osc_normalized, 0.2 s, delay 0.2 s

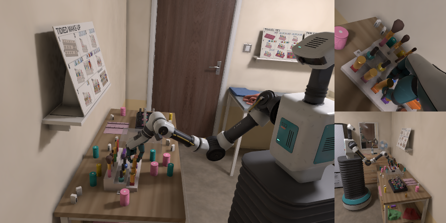R 588 -331 93, 0 -1 -100, 100 0 0, 7, tips 16 31 124, 16 62 125, 7 44 64, -10 41 58, -21 41 52. Base. Camera 745 598 751, -28 -88 -39, -96 27 8

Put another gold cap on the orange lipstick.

[-0.002, 0.003, -0.032, 0.000, 0.000, 0.000, 1.00, 0.000, 0.000, 0.000, 0.000, 0.000, 0.000, 0.000, 0.000, 0.000, 0.000, 0.000, 0.000, 0.000, 0.000, 0.000, 0.000, 0.000, 0.000]
